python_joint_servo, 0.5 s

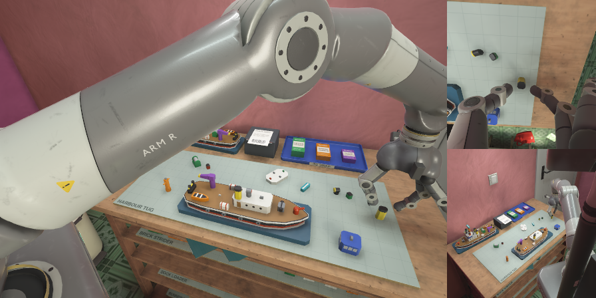R joints 17 63 -4 50 -19 80 20, 758 -238 71, -1 0 -100, 45 -89 -1, 34, tips 0 -30 176, 30 122 159, 0 28 178, -30 125 157. Torso joints 702. Base. Camera 191 -269 505, 56 64 -53, 73 -68 -5
arm.servo_j([0.300, 1.103, -0.071, 0.875, -0.325, 1.391, 0.351])
arm.gripper.move(0.034)
arm.move_thumb(0.000, -0.030, 0.176)
arm.move_index(0.030, 0.122, 0.159)
arm.move_middle(0.000, 0.028, 0.178)
arm.move_ring(-0.030, 0.125, 0.157)
torso.move(0.702)
base.move(0.000, 0.000, 0.000)

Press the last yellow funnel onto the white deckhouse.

arm.servo_j([0.300, 1.105, -0.069, 0.886, -0.319, 1.368, 0.356])
arm.gripper.move(0.030)
arm.move_thumb(0.000, -0.027, 0.176)
arm.move_index(0.030, 0.125, 0.157)
arm.move_middle(0.000, 0.024, 0.178)
